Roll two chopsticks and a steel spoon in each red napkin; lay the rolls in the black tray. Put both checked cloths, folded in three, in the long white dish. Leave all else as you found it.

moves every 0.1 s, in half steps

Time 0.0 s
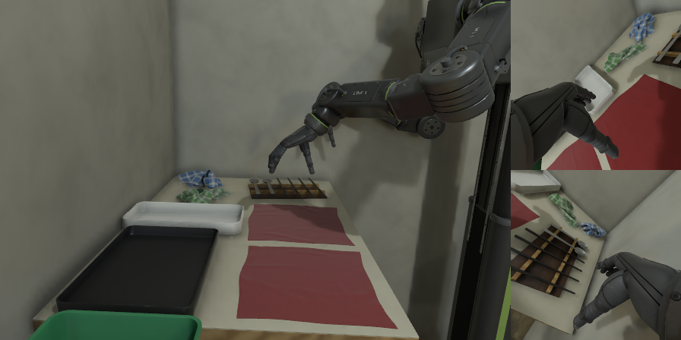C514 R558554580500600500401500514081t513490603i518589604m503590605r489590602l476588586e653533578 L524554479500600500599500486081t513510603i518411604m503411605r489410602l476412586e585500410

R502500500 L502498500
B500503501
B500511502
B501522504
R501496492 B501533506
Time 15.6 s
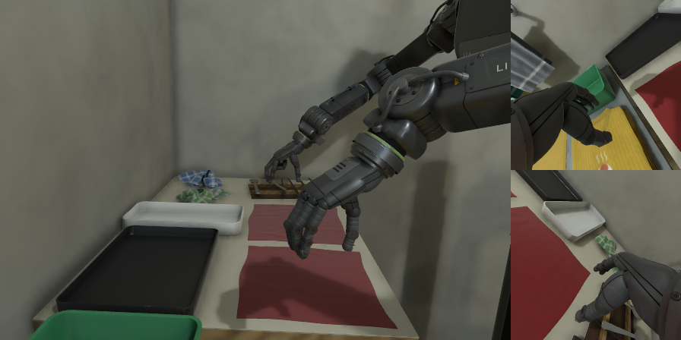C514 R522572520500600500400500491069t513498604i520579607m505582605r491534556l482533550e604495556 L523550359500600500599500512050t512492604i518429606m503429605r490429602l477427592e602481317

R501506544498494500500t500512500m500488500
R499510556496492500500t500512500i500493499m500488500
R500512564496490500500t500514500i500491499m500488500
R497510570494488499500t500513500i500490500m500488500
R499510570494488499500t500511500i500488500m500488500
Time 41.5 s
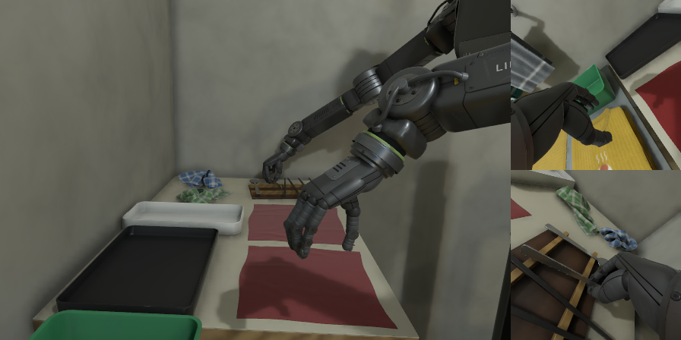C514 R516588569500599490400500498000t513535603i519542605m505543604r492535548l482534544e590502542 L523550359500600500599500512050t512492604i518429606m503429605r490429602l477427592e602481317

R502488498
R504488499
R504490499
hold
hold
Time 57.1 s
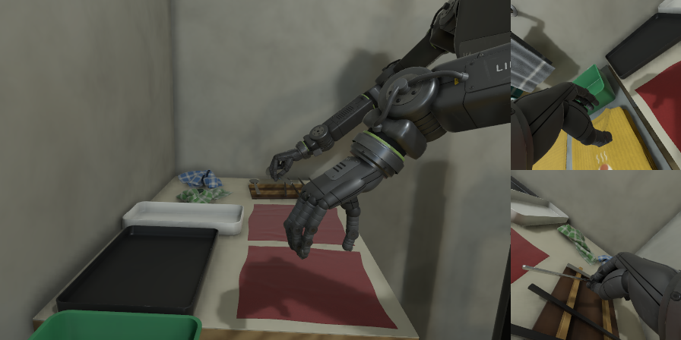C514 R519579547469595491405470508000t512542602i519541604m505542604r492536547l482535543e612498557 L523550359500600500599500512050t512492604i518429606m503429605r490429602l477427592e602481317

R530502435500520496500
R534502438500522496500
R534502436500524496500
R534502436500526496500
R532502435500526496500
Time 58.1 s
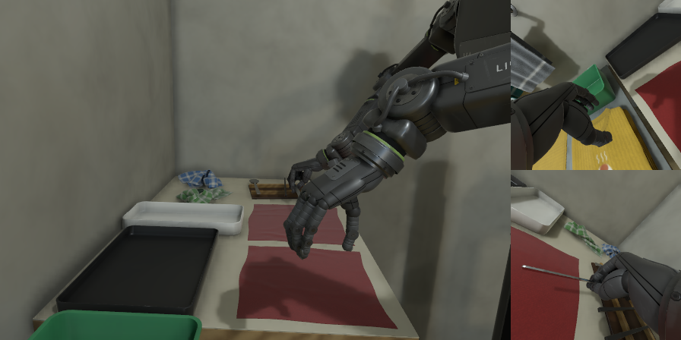C514 R532580520473596502413474541000t512542602i519541604m505542604r492536547l482535543e609501554 L523550359500600500599500512050t512492604i518429606m503429605r490429602l477427592e602481317

R530502437500520498500
R528504435500516498500
R526504435500512498500
R526506435500508498500
R524508434500506500500e505544460
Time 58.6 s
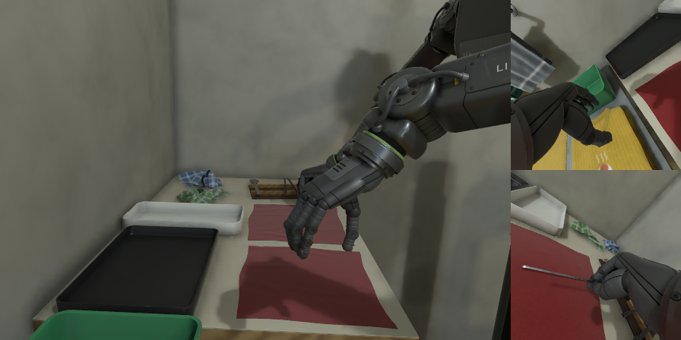C514 R538581506474597505417475550000t512542602i519540604m505542603r492536547l482535543e608509547 L523550359500600500599500512050t512492604i518429606m503429605r490429602l477427592e602481317

R520510436e516548456
R517514442e522548454
R514516449e521544456
R513516457e519536460
R510514465e516530466
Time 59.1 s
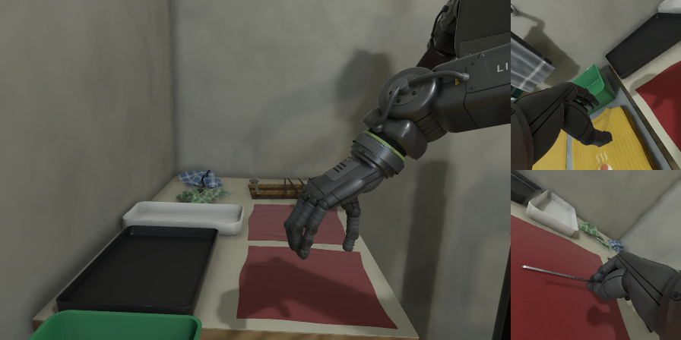C514 R541584494474596506418475551000t512542602i519540604m505542603r492536547l482535543e612518538 L523550359500600500599500512050t512492604i518429606m503429605r490429602l477427592e602481317

R507510473e514522471
R507508479i497489494e513518477
R505504489e510512485
Ri497489495
R502500500i496492496
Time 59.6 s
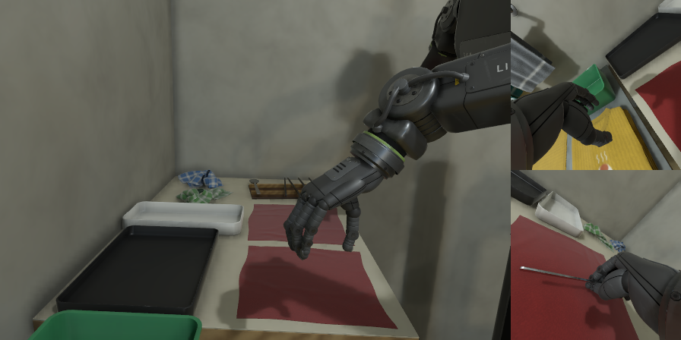C514 R541586491474596506418475551000t513542602i519540604m505542603r492536547l482535543e614522534 L523550359500600500599500512050t512492604i518429606m503429605r490429602l477427592e602481317

hold
Rt504520488i497489494
Ri496491495
Ri496492496
hold
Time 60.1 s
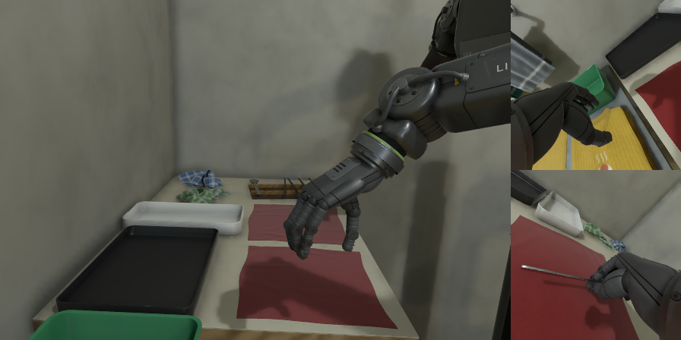C514 R541586491474596506418475551000t512543601i518540604m505542603r492536547l482535543e614522534 L523550359500600500599500512050t512492604i518429606m503429605r490429602l477427592e602481317

Ri497490495
Ri499489494
R501500504i499489495
Rt503516491i498492496m499492495
hold
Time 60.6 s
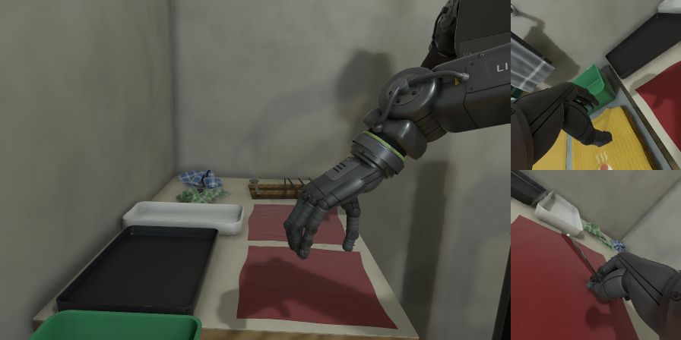C514 R541586491474596506418475551000t512544601i519539604m503541603r492536547l482535543e614522534 L523550359500600500599500512050t512492604i518429606m503429605r490429602l477427592e602481317

Rm500492496
Rt502505498i498497499m502499500
Rt502498501i499500500m502503502
hold
Ri498497499m501503502
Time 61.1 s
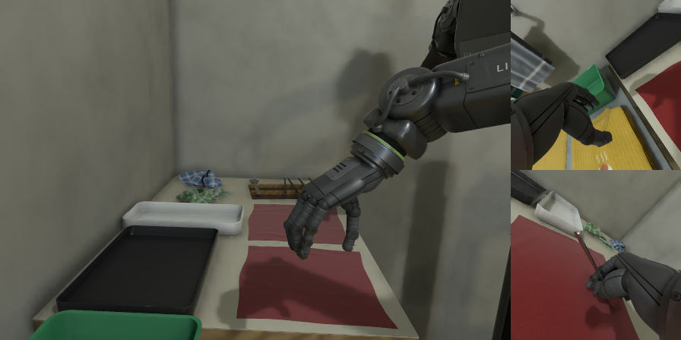C514 R541586491474596506418475551000t514548599i520540604m504536600r492536547l482535543e614522534 L523550359500600500599500512050t512492604i518429606m503429605r490429602l477427592e602481317

R502500500500498500500t500500501
R502500500500496500500t500501500i498496498m500503502e506502501
R502500500500492500500t501502499m500503502e512502501
R504498500500490500500i498495498e516500504
R504498500500486500500t501502499m500502502e513498508
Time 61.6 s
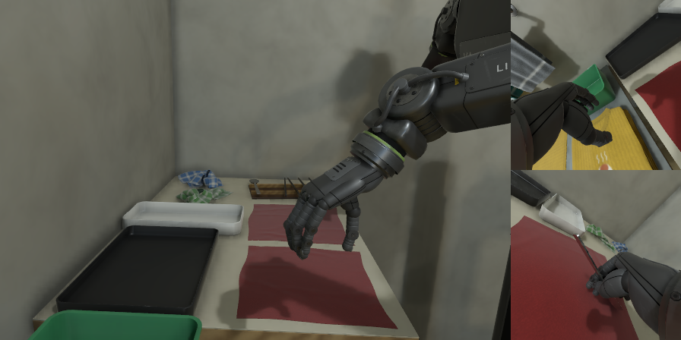C514 R541586491474596505415475547000t513548599i519540604m504535599r492536547l482535543e616522534 L523550359500600500599500512050t512492604i518429606m503429605r490429602l477427592e602481317

R502500500500484500500t501503499i498495498
R502500498500484500500
R502500496500484500500
R502500496500484500500t501500500i499496499m501504503
R504502497500484500500
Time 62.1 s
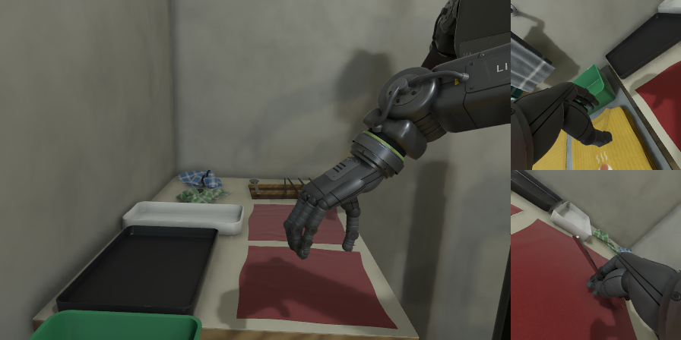C514 R541586490474597502410475536000t513548600i519541605m504535600r492536547l482535543e617520536 L523550359500600500599500512050t512492604i518429606m503429605r490429602l477427592e602481317

R504502497498484500500
R503506494498486500500t501501500m500503503
R503508494498488500500
R503510494500490502500
R503510494500492502500
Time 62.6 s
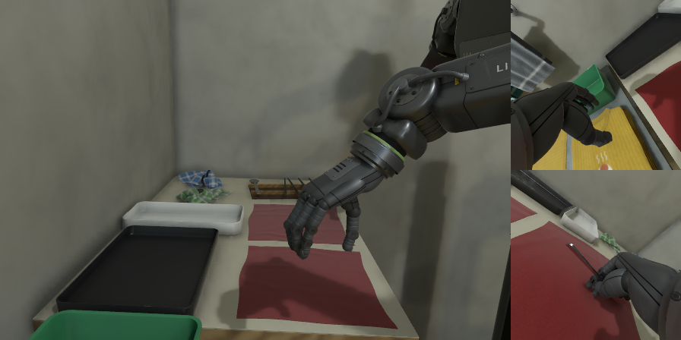C514 R542588489474596499407475528000t512547600i519541605m504534600r492536547l482535543e617519538 L523550359500600500599500512050t512492604i518429606m503429605r490429602l477427592e602481317

R503508494500494500500
hold
Rr500500501
hold
Rt502502499
Rt502503499i499494497
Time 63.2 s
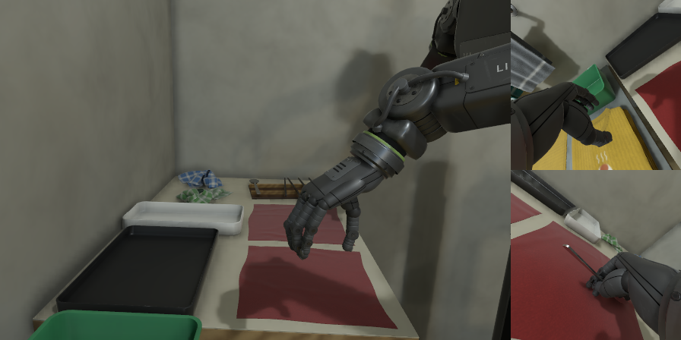C514 R542589488474597498407475526000t512547600i519541605m504534600r492536547l482535543e617519538 L523550359500600500599500512050t512492604i518429606m503429605r490429602l477427592e602481317

hold
R502502500500504500500t502505498i498493497m500502502
R502504500500510500500t502506497m500501501
R500506498500514500500r499500499
R500506496500516502500t502506497i497492497
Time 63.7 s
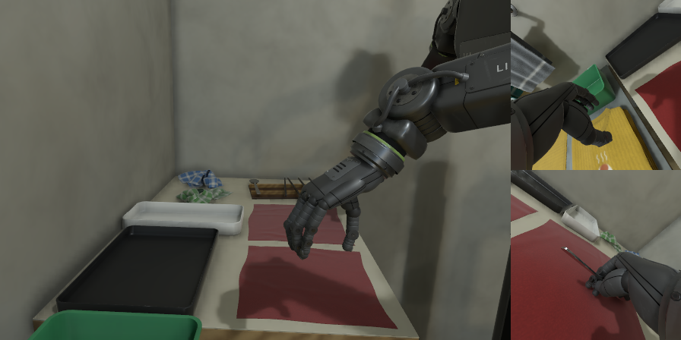C514 R542590488474597500408475531000t513548600i520540605m504535601r491536547l482535543e617521536 L523550359500600500599500512050t512492604i518429606m503429605r490429602l477427592e602481317

R500506496500516502500
R502504496500516500500
R502502498t501502499i497494497m500502501
R502502500t501504498i497493497
Rt502507497i497492497m500500501
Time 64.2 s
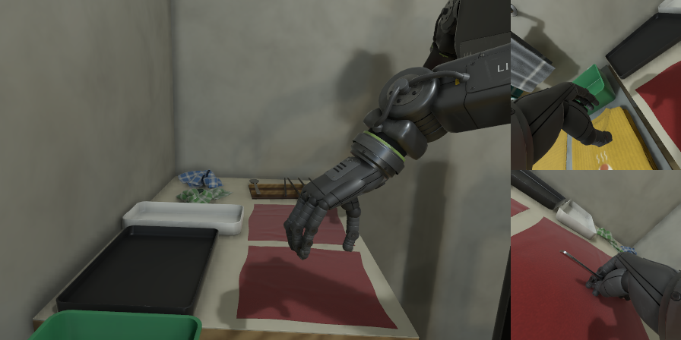C514 R542590487474597502411475539000t513548600i520540605m504535600r491536547l481535543e617523533 L523550359500600500599500512050t512492604i518429606m503429605r490429602l477427592e602481317

R502500502t502510495i497490496m500499500
R502500502500498500500t503512493i496489495m500498499
Rm500497499
Rt502512494i495491496
Ri496490495
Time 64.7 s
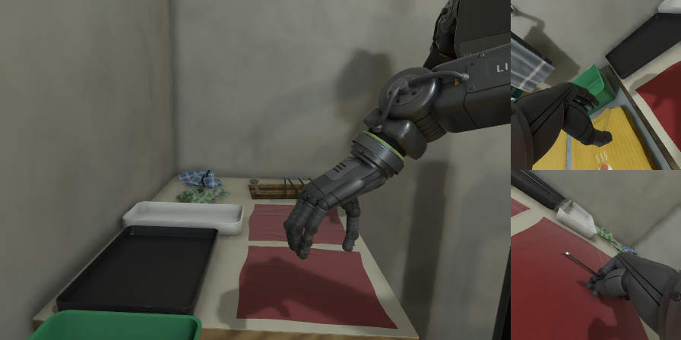C514 R542590487474597502411475538000t512549600i518539605m504534600r491536547l481535543e617523533 L523550359500600500599500512050t512492604i518429606m503429605r490429602l477427592e602481317

Rm500498499
hold
hold
R502498502500498500500t504512493i498489495
Rt503509495i498491496m500499500r500500501l500499501
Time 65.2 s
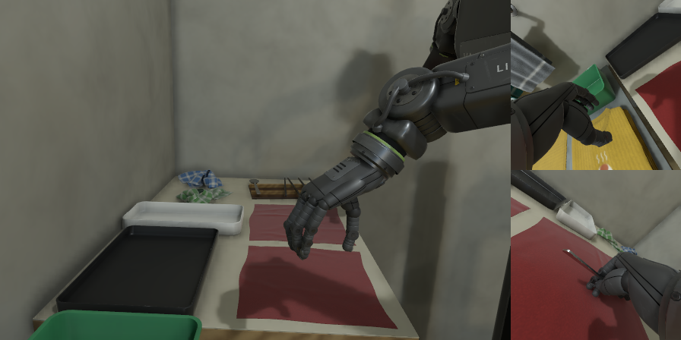C514 R542590487474597502411475538000t511549600i518539604m504534600r491536547l481535543e617523533 L523550359500600500599500512050t512492604i518429606m503429605r490429602l477427592e602481317

Rt502495501i501502500m500507503l500500502
Rt502479504i502513501m501519505r500498504l501498506
R502498500t502474504i502518501m501526505r501498507l501499503
Rt501474505i502520500m500525506l500499502
Rt500471506i502517501m501523507l500500501
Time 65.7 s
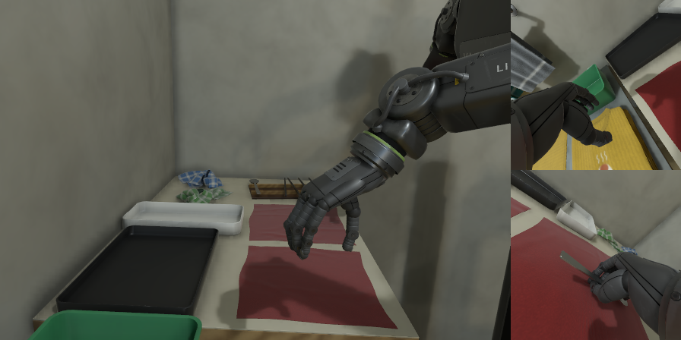C514 R542590487474597501410475537005t514535602i520555605m504550603r492534554l482533547e617522533 L523550359500600500599500512050t512492604i518429606m503429605r490429602l477427592e602481317

Ri501512501m501519507r500500502
Rt499484502i499503500l501499503
Rt499486502
Rt499485502m500501500l500500501
Rt499485502
Rt499484502
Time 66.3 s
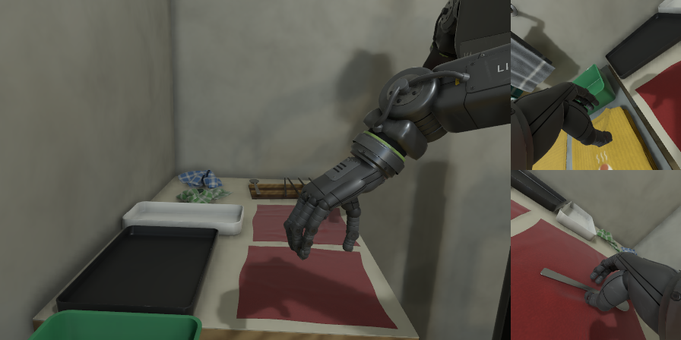C514 R541589487474597501411475537025t513523603i520560605m505561605r492534555l482533549e617522534 L523550359500600500599500512050t512492604i518429606m503429605r490429602l477427592e602481317

R504506502t498484502l500500501
Rt498484502
Rt498484502
Rt498484501
Rt498484501
Rt498483501
hold
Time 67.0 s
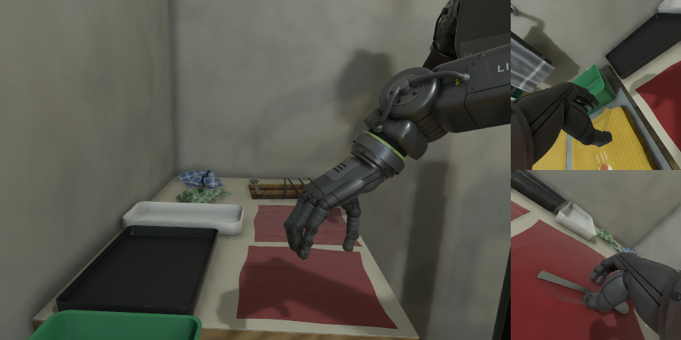C514 R541589487474597501410476537029t513519604i520560605m505561605r492534555l482533550e617522534 L523550359500600500599500512050t512492604i518429606m503429605r490429602l477427592e602481317

hold
R504502502
R504492502t498484501
R504476502
R503462504
R504448515502494498500t500504500
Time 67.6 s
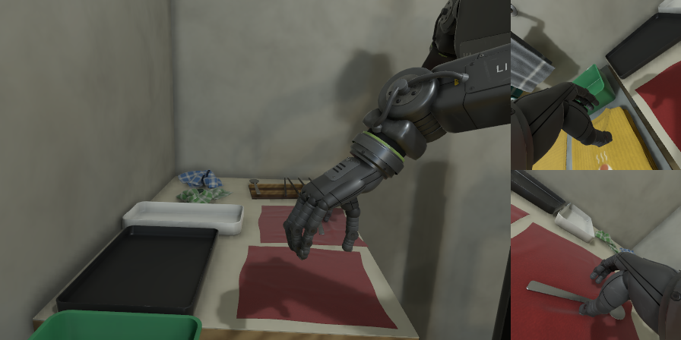C514 R542585487474597501410476537044t511504605i520560605m505561605r492534555l482533550e617521535 L523550359501600500599499512050t512492604i518429606m503429605r490429602l477427592e602481317

R507444527502488496500t501500499i500512500m500512500
R506452547503482492500t502499499i500514500m500514500
R506462563503476488500e510444566
R508474565504476486500t501498500e549470540
R508486547e559494513
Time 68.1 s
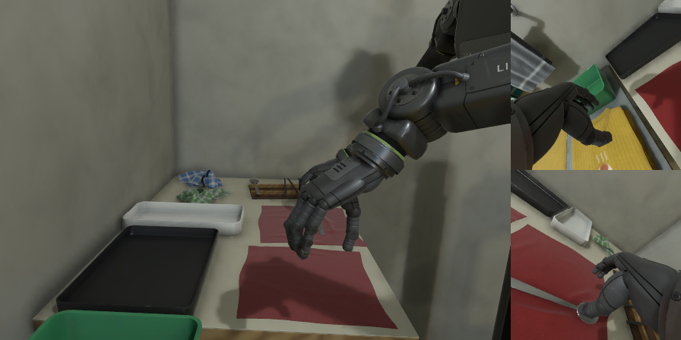C514 R543576497480598501405481525058t513504604i520574605m505574605r492534555l482533550e620513547 L523550359501600500599499512050t512492604i518429606m503429605r490429602l477427592e602481317

R507494525502492496500e545508497
hold
hold
hold
hold
